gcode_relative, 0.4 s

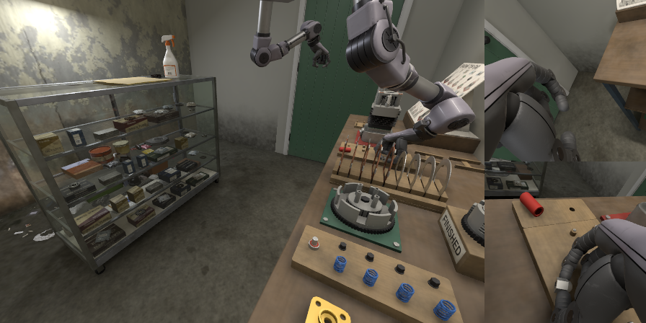R 256 -345 811, -26 -2 -96, 10 99 -5, 4, tips 16 29 108, 21 54 109, 5 43 71, -11 40 63, -27 37 56. L 431 315 1086, 0 0 -100, -100 0 0, 13, tips 15 -27 109, 23 -66 110, 5 -43 74, -11 -40 66, -27 -37 59. Base. Camera -443 -792 1143, 29 84 -46, 95 -33 1

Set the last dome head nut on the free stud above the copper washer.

T1 G91 G1 X0.6 Y-0.6 Z17.0 A0.0 B0.0 C0.0 S0.0
T1 M100 (thumb) -0.4 -0.1 0.0
T1 M100 (index) -0.2 0.3 0.8
T1 M100 (middle) 0.0 0.1 -3.8
T1 M100 (ring) -0.1 1.0 -2.5
T1 M100 (little) -0.1 0.4 -2.3
T2 G91 G1 X0.0 Y0.0 Z0.0 A0.0 B0.0 C0.0 S13.2
